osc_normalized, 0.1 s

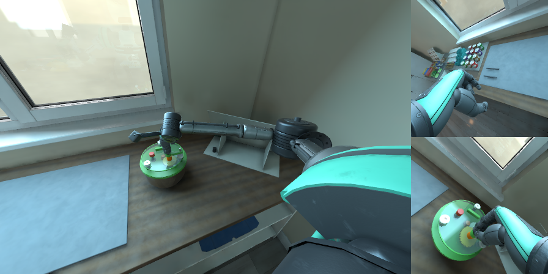R 547 -187 191, 5 -2 -100, 97 -22 6, 0, tips 15 44 124, 24 50 125, 6 50 125, -10 43 57, -22 42 52. L 387 429 353, 0 -1 -100, -86 -51 0, 21, tips 15 -22 125, 15 -72 125, 7 -43 74, -10 -40 66, -22 -39 60. Base. Head -35 35. Camera 93 -49 612, 64 -47 -61, -57 -82 3

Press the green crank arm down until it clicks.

[0.005, -0.002, -0.015, 0.000, 0.000, 0.000, 1.00, 0.000, 0.005, -0.007, -0.001, 0.000, -0.006, -0.004, -0.006, -0.002, 0.000, 0.000, 0.000, 0.000, 0.000, 0.000, 0.000, 0.000, 0.000, 0.000, 0.000, 0.000, 0.58, 0.000, 0.000, 0.000, 0.000, 0.000, 0.000, 0.000, 0.000, 0.000, 0.000, 0.000, 0.000, 0.000, 0.000, 0.000, 0.000, 0.000, 0.000, 0.000, 0.000]
